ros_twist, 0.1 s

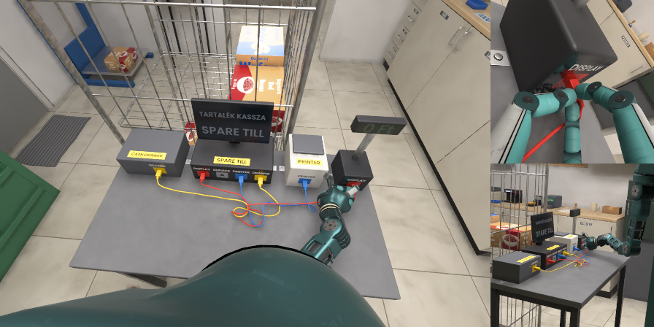R 561 -230 47, 77 -56 -31, -51 -83 23, 4, tips 0 -3 148, 10 6 152, -13 8 153. Base. Head 17 54. Camera 97 22 725, 56 17 -81, 29 -96 0

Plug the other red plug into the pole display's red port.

twist: {linear: {x: -0.019, y: -0.006, z: 0.000}, angular: {x: 0.00, y: 0.00, z: 0.00}}
gripper: {position: 0.017}
thumb: {thumb_x: 0.000, thumb_y: 0.014, thumb_z: -0.013}
index: {index_x: -0.020, index_y: -0.010, index_z: -0.020}
middle: {middle_x: 0.020, middle_y: -0.010, middle_z: -0.020}
cmd_vel: {linear: {x: 0.000, y: 0.000}, angular: {z: 0.00}}
head: {pan: 0.00, tilt: 0.00}
